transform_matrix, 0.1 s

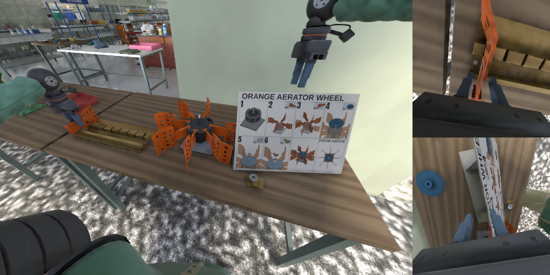R 709 -146 298, -14 -4 -99, -96 -25 15, 40. L 498 808 73, 0 0 -100, 1 -100 0, 36. Base. Camera 139 28 476, 72 21 -66, 28 -96 0
right matrix: 0.249 -0.958 -0.144 0.709 -0.968 -0.246 -0.039 -0.146 0.002 0.149 -0.989 0.298; gripper: 0.040
left matrix: 1.000 0.007 0.001 0.498 0.007 -1.000 -0.002 0.808 0.001 0.002 -1.000 0.073; gripper: 0.036
base: 0.000 0.000 0.000

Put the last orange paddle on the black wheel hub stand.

right matrix: 0.249 -0.958 -0.145 0.709 -0.968 -0.246 -0.038 -0.146 0.001 0.150 -0.989 0.298
left matrix: 1.000 0.007 0.000 0.497 0.007 -1.000 -0.002 0.809 0.000 0.002 -1.000 0.068
